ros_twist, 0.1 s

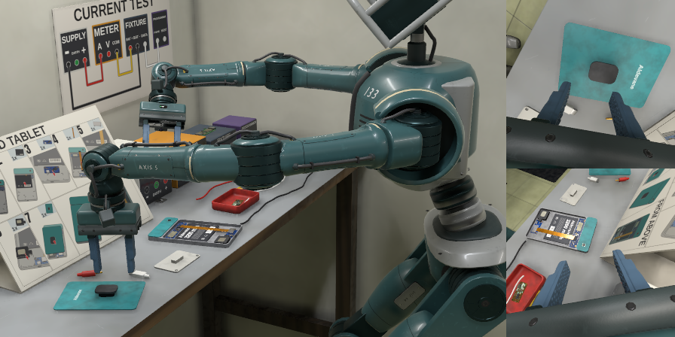R 607 -124 154, -8 72 -69, 96 24 14, 60. L 614 299 55, -1 0 -100, 100 4 -1, 54. Base. Camera 195 1616 704, 10 -94 -32, -99 -10 -3

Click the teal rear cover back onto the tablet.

right_twist: {linear: {x: 0.000, y: 0.000, z: 0.000}, angular: {x: 0.00, y: 0.00, z: 0.00}}
right_gripper: {position: 0.060}
left_twist: {linear: {x: 0.028, y: 0.057, z: -0.029}, angular: {x: 0.00, y: -0.01, z: 0.03}}
left_gripper: {position: 0.054}
cmd_vel: {linear: {x: 0.000, y: 0.000}, angular: {z: 0.00}}
